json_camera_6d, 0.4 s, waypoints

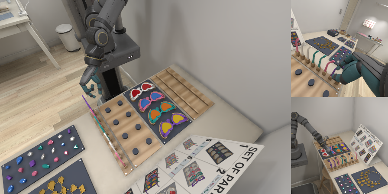R -201 -13 549, 26 78 57, -77 53 -37, 7, tips 13 25 104, 13 53 105, 5 37 63. Base. Camera 1434, -2 -57 -82
{"arm": {"position": [-0.201, -0.013, 0.549], "rotation": [0.588, 0.340, -0.733, -0.765, 0.527, -0.369], "gripper": 0.007, "thumb": [0.013, 0.025, 0.104], "index": [0.013, 0.053, 0.105], "middle": [0.005, 0.037, 0.063]}, "base": [0.000, 0.000, 0.000]}

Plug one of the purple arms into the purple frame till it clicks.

{"arm": {"position": [-0.268, -0.009, 0.573], "rotation": [0.448, 0.383, -0.808, -0.861, 0.429, -0.274], "gripper": 0.007, "thumb": [0.013, 0.025, 0.104], "index": [0.013, 0.053, 0.105], "middle": [0.005, 0.037, 0.062]}, "base": [0.000, 0.000, 0.000]}
